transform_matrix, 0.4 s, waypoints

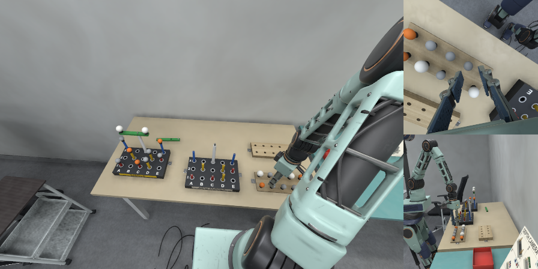R 348 -179 84, 0 1 -100, -70 71 1, 38. Base. Camera -1 140 758, 67 5 -74, 7 -100 0
matrix: -0.713 -0.701 -0.004 0.348 -0.701 0.713 0.007 -0.179 -0.002 0.008 -1.000 0.084; gripper: 0.038
base: 0.000 0.000 0.000

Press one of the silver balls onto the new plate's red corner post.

matrix: -0.714 -0.700 -0.007 0.344 -0.700 0.714 0.001 -0.186 0.004 0.006 -1.000 0.075
